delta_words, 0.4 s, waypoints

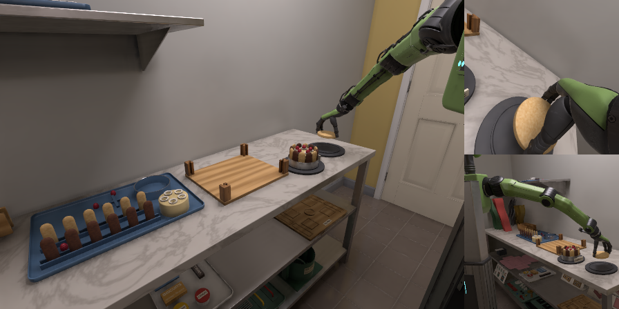R 494 403 1210, 0 100 1, -63 0 78, 94, tips 15 -13 123, 21 96 126, 4 96 125, -13 90 122. Base. Camera 1323, -1 39 92, 100 3 0

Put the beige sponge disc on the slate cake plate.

R down 47 away 1 tipaway 0 close 15t501513503i500492501m500493500r500499500 B500500500
